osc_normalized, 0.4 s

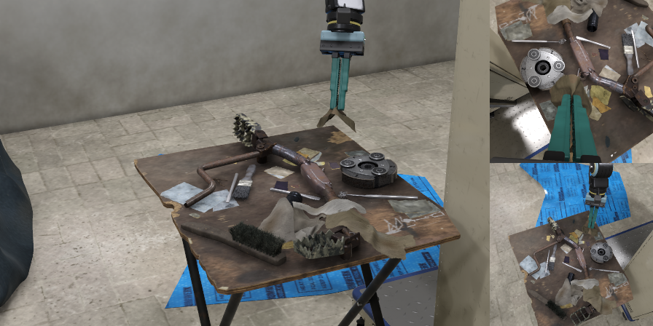R 502 -144 114, 28 39 -88, 83 -56 1, 3. Camera 1113 1072 638, -29 -85 -43, -94 34 -4

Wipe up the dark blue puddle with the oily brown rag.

[0.000, 0.000, 0.000, 0.000, 0.000, 0.000, 0.86]
